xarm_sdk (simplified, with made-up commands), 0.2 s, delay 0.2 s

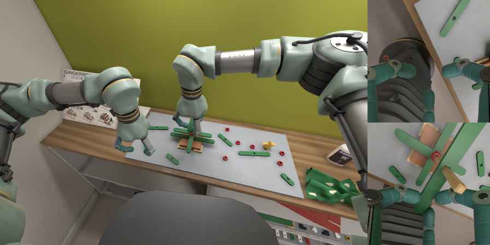R 468 16 161, 1 -6 -100, -13 -99 5, 22, tips 0 -21 132, 15 9 131, -16 9 131. L 379 186 139, 0 0 -100, 100 -6 0, 42, tips 0 29 133, 25 -14 133, -25 -14 132. Base. Camera 106 10 567, 69 7 -72, 11 -99 0
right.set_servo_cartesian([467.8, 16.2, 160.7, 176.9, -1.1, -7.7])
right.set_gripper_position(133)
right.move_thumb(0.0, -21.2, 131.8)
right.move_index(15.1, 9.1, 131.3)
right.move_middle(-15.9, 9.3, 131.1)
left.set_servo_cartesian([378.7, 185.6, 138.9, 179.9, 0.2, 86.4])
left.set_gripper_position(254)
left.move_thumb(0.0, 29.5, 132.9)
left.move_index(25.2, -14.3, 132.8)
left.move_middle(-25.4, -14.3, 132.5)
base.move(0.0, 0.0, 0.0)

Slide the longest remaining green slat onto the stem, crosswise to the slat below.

right.set_servo_cartesian([467.2, 15.9, 91.0, 177.0, -1.2, -7.6])
right.set_gripper_position(42)
right.move_thumb(0.0, -14.6, 128.3)
right.move_index(15.0, 4.1, 130.0)
right.move_middle(-14.8, 3.3, 129.0)
left.set_servo_cartesian([378.7, 185.5, 138.8, 179.9, 0.2, 86.4])
left.set_gripper_position(252)
left.move_thumb(0.0, 29.9, 132.8)
left.move_index(25.2, -14.2, 132.9)
left.move_middle(-25.8, -14.6, 132.6)
